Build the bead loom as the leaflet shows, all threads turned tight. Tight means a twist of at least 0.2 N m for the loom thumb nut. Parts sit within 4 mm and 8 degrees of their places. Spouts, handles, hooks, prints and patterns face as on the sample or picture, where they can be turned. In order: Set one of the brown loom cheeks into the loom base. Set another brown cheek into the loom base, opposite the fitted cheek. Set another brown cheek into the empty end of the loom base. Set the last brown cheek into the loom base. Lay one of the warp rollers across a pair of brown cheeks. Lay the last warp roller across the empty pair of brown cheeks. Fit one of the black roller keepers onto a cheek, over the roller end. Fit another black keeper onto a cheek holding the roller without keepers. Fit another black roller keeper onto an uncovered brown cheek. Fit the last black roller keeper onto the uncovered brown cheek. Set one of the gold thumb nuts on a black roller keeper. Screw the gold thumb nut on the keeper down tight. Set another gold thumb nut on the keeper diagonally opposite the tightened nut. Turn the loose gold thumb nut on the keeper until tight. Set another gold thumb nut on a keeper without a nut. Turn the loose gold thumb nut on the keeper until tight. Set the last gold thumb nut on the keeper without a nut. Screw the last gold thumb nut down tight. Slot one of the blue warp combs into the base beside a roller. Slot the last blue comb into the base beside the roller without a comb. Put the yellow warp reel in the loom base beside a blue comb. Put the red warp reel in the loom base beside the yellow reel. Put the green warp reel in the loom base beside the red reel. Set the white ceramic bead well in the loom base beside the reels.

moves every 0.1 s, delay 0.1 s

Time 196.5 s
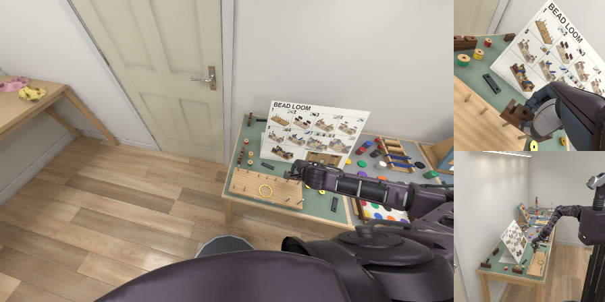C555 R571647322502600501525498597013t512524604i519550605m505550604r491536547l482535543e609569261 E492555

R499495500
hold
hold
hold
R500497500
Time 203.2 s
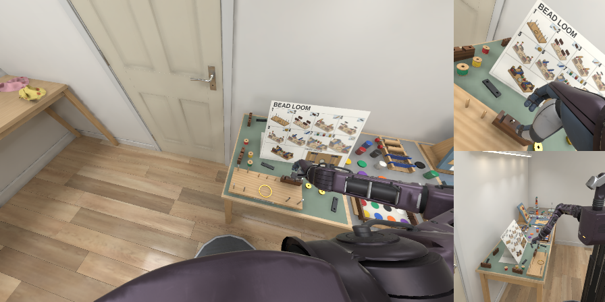C555 R572645322490599504527499596032t513517604i519562605m506561606r492534553l481534549e611564258 E492555

Rr500500502l501500501
R499500500l501499501
hold
R499497500
R499491500e500490501
R499482500e500482501
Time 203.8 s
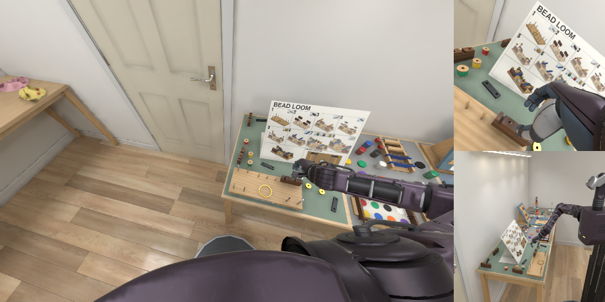C555 R572644321490599504527499596032t513517604i519562605m506561606r492534556l482533550e611563258 E492555

R499476500e500477500
R499475499e500476500
R499478500e500478500
R499485500e499484501
hold
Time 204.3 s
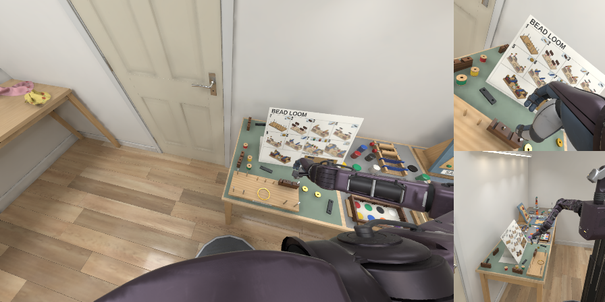C555 R572644322490599504527499596032t513517604i519562605m506561606r492534556l482533550e611563259 E492555

hold
hold
R499499500
hold
hold
B503504497
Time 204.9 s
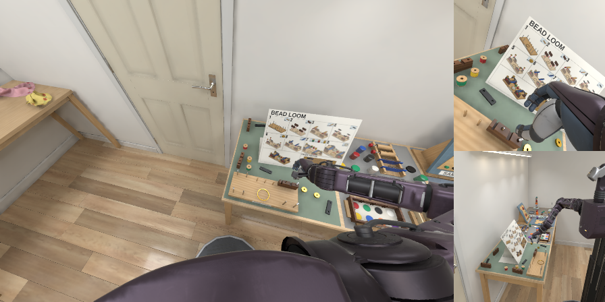C555 R572645322490599504527499596032t513517604i519562605m506561606r492534556l482533550e611563259 E492555

B508512492
B515523485
R495499502500500499500 B521533479
B527541473
B531546469
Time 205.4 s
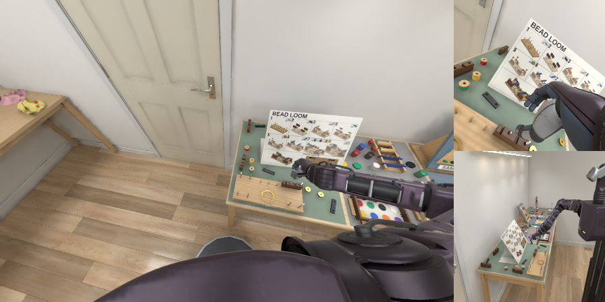C555 R571644322490599504527499596032t513517604i519562605m506561606r492534556l482533550e610564259 E492555

B535551466
B536553465
B536553464
B535551465
B532547468
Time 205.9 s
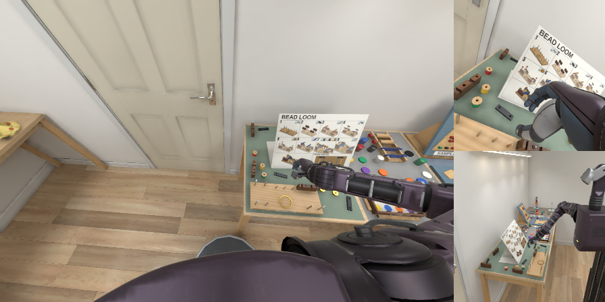C555 R572644322491599504527499596032t513517604i519562605m506561606r492534556l482533550e611564259 E492555

B528541472
B523534477
B516525483
B510515490
B505507495
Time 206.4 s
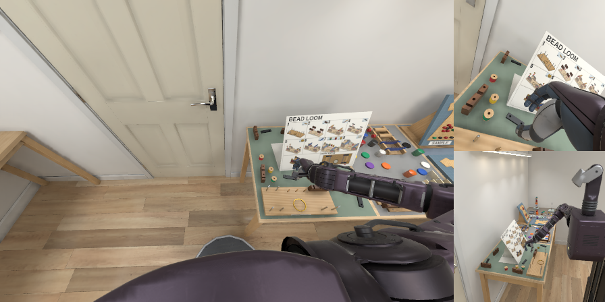C555 R573644321491599504527499596032t513517604i519562605m506561606r492534556l482533550e612563258 E492555

R501500498 B504504496
B509509493
B516516488
B523524482
B530529478
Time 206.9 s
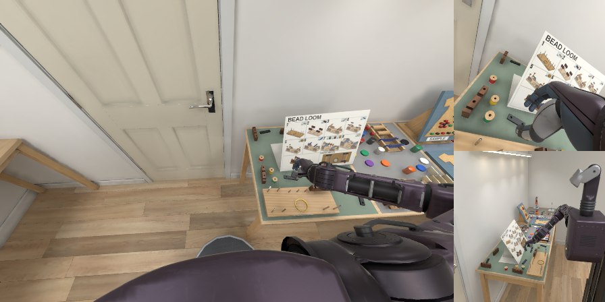C555 R571645322490599504527499596032t513517604i519562605m506561606r492534556l482533550e609564260 E492555

B535534474
B539538471
B543541468
B546544465
B549547463
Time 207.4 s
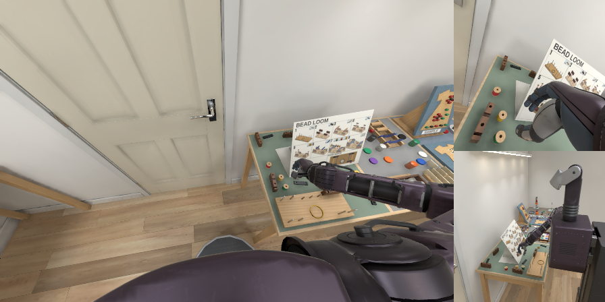C555 R571645322490599504527499596032t513517604i519562605m506561606r492534556l482533550e610564259 E492555

B549547463
B549547463
B549546463
B547544465
B543542467
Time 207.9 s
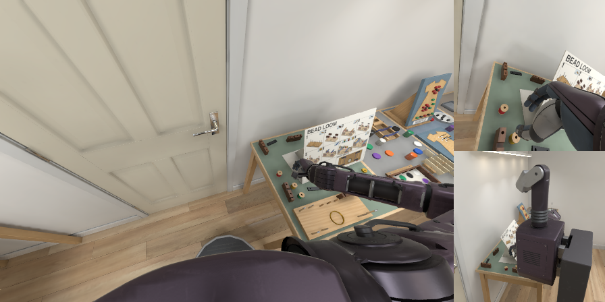C555 R572645321491599504527499596032t513517604i519562605m506561606r492534556l482533550e611564259 E492555

B540540469
B536535473
B532530476
B525524481
B519519486
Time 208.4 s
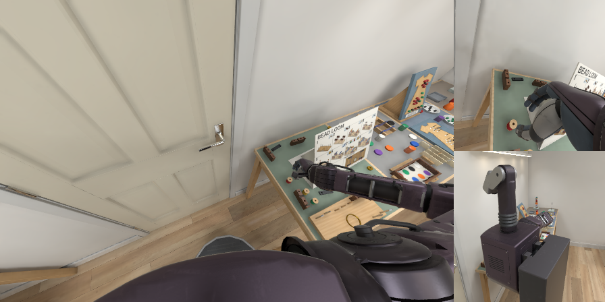C555 R572645321491599504527499596032t513517604i519562605m506561606r492534556l482533550e612563258 E492555

B513513490
B506506495
hold
hold
hold
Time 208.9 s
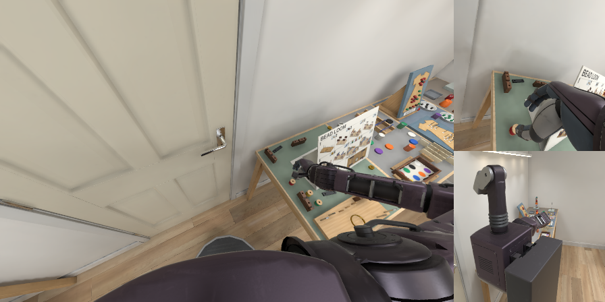C555 R572645322490599504527499596032t513517604i519562605m506561606r492534556l482533550e611563259 E492555

hold
hold
hold
hold
hold
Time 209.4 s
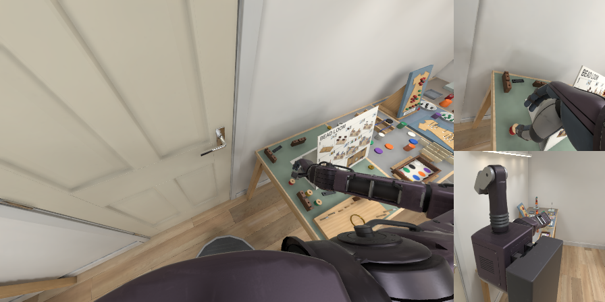C555 R572645322490599504527499596032t513517604i519562605m506561606r492534556l482533550e611564259 E492555

R498502505500503500500
R497504511499507499500
R495508522498512499500
R493512531498517498500
R491517540497523498500
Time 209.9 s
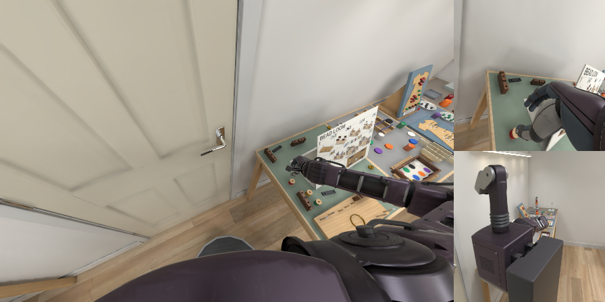C555 R570648330492600503542500591032t513517604i519562605m506561606r492534556l482533550e607573264 E492555

R489519545497526497500
R489519547497527497500
R489519547498527497500
R490520544498526497500e447528540
R490521540499524497500e445520539
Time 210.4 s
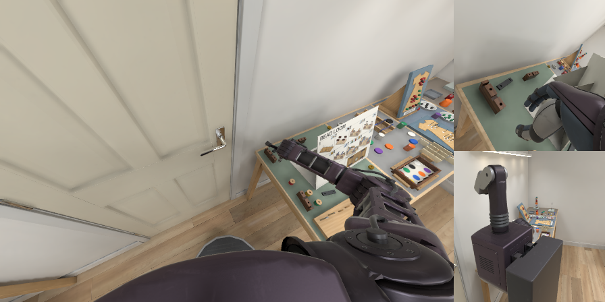C555 R566658352497600500577503563032t513517604i519562605m506561606r492534556l482533550e585594282 E492555

R493521531500519497500
R495520521500513497500
R498516510
R499511503501502499500
R500506499
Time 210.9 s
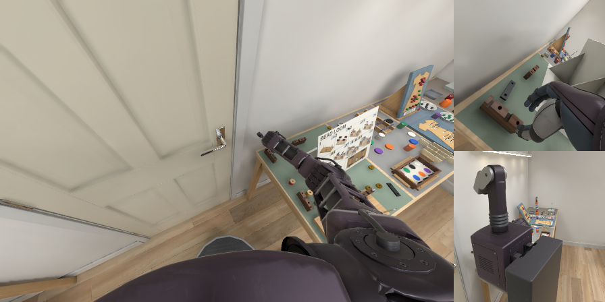C555 R564667362500600499589501547032t513517604i519562605m506561606r492534556l482533550e567598291 E492555

R500502499
hold
hold
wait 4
R499502498
R499505497
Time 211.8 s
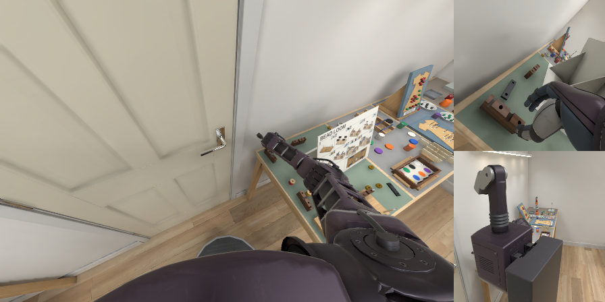C555 R564668362500600500589500546032t513517604i519562605m506561606r492534556l482533550e567599291 E492555

R499512497500501500500
R499516498
R498517499
R499515499
R499510499
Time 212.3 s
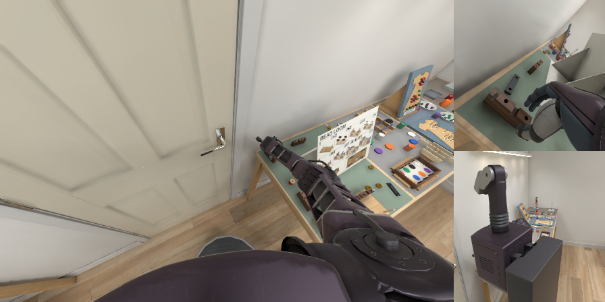C555 R564675361500600500589500546032t513517604i519562605m506561606r492534556l482533550e562601292 E492555

R499505499500500499500
hold
R500500499
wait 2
Rt500505500i501495500m499494500
hold
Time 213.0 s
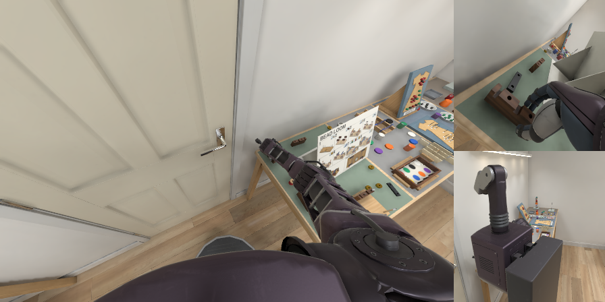C555 R564677361500600500589500546032t513517604i519562605m506561606r492534556l482533550e560601292 E492555

Ri500495500m500494500
Rt500504500i500494500m500494500
Ri500495500m500494500
Rt500504500i500494500m500494499
Rt500501500i500494500m500499499
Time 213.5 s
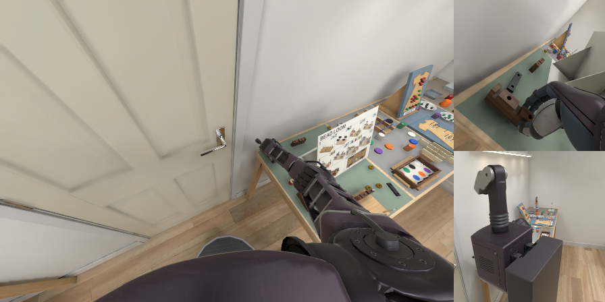C555 R564677361500600500589500546016t513523604i520553606m505552606r492534556l482533550e560601292 E492555

Rt500499500i500494500
Rt500505499i499498499m500497499
Rt501513497i499496498m500493498r500500498l500500498
Rt502520494i498494497m500491497
Rt502519494i499492497m499491496r500500497l501500498
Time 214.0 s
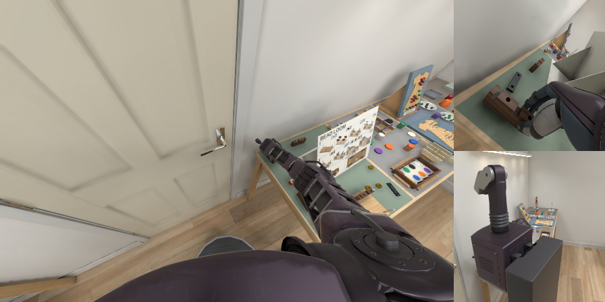C555 R564677361500600500589500546014t513524605i520550605m506550605r492533555l482533549e560601292 E492555

Rt502519494i498491497m499490496l501500498
Rr500500498
Rr500500498l500500498
Rr500500498l500500498
hold
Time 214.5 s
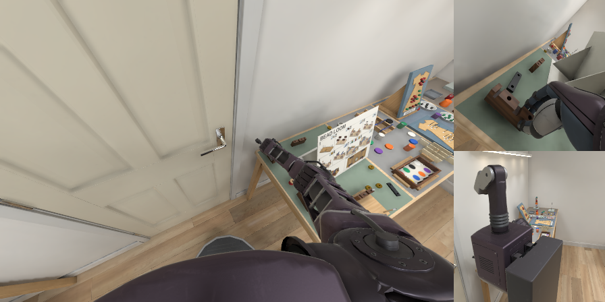C555 R564677361500600500589500546013t513524605i519550605m505549605r492533551l482533546e560601292 E492555

Rr500500498l500500498
R499497499
R499494499
R500488499r500501498l500501499
R500481499
R500474498500499500500
